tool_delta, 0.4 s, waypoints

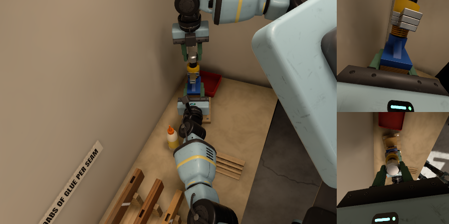R 5 585 689, 0 100 0, 100 0 -6, 37. L 3 729 683, 10 0 100, 100 -1 -10, 48. Base. Camera 903, -10 78 61, 99 13 0

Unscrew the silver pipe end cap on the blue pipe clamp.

R501500498499500415489 L500500500500500500486 B500500500
